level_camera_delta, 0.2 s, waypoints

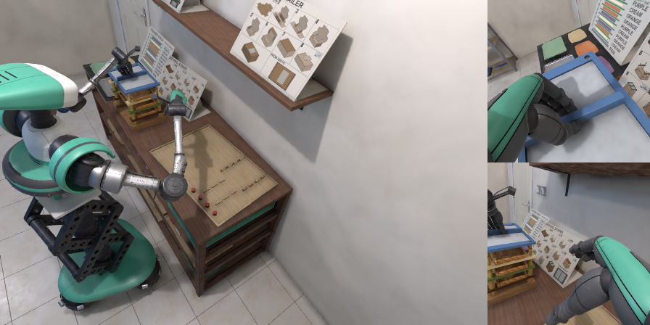R -263 799 1115, -43 77 48, 24 -41 88, 96, tips 15 -12 123, 21 106 124, 4 106 125, -13 107 122, -28 104 102. L -564 898 1505, 25 95 20, 62 1 -79, 9, tips 15 -31 125, 21 -55 126, 3 -55 125, -13 -56 121, -27 -56 109. Base. Camera 1191, 9 72 69, 99 -12 0

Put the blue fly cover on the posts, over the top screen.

R500500500t500500500i500500500m500500500r500500500l500500500 L500510499499500500491t500483495i499511496m501506498r500499500l500500500 B500500500
